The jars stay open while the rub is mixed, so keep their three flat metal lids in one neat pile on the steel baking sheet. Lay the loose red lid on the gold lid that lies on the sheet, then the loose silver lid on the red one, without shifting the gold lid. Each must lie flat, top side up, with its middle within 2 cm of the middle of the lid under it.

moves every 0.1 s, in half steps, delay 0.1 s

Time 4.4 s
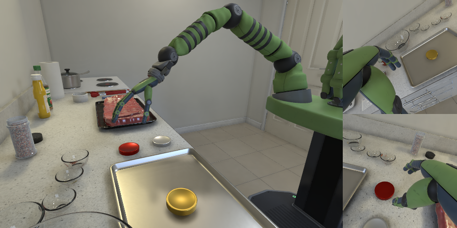C519 R480561416508594467404498472086t517544647i526642630m505649637e570468494 L576514328500600500593500538118t515527641i523390644m506390644e688428362

Rt500505500
hold
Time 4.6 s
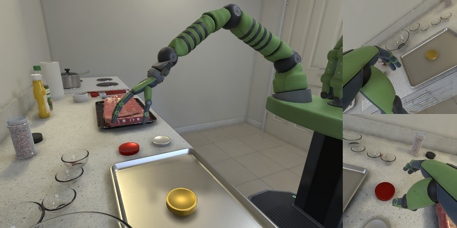C519 R480561416508594466404498472082t517548647i526642630m505649637e570468494 L576514328500600500593500538118t515527641i523390644m506390644e688428362

R502502496
R504510474t501502500
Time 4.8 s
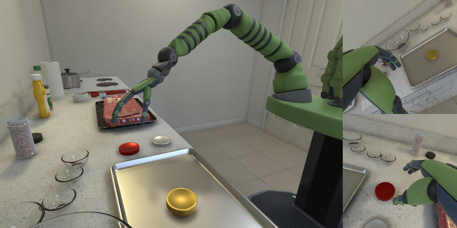C519 R480561416508594466404498472081t517549647i526642630m505649637e570468494 L576514328500600500593500538118t515527641i523390644m506390644e687428362

R509526450
R511550434500500502500
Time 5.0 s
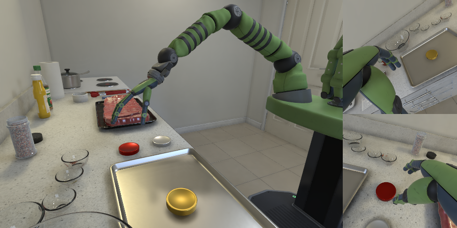C519 R481563412508594466404498472081t518550647i526642630m505649637e570470491 L576514328500600500593500538118t515527641i523390644m506390644e687428362

R509568438t499496500
R507572456t499494501
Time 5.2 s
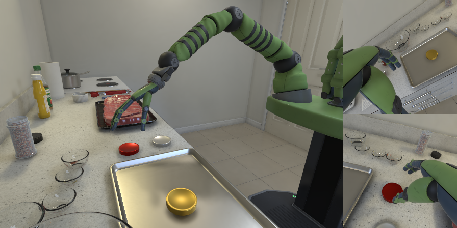C519 R482568406507594467404498472080t518550647i526642630m505649637e569474485 L576514328500600500593500538118t515527641i523390644m506390644e687428362

R504560476t499497500
R502544492t500502500
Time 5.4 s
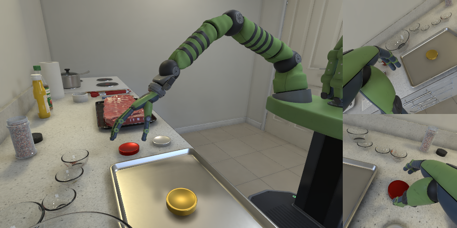C519 R482575403507594467404498472084t517546647i526642630m505649637e569477482 L576514328500600500593500538118t515527641i523390644m506390644e687428362

R502528500t500502500
R500514502t500502500 L502498502
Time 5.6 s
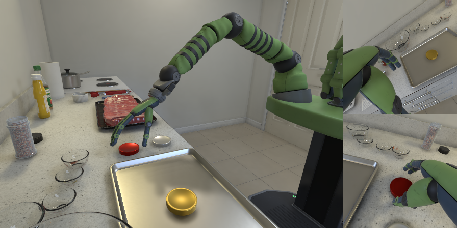C519 R482577403507594466404497472082t517548647i526642630m505649637e568479481 L576514328500600500593500538118t515527641i523390644m506390644e688428362

Rt500502500
R502500502
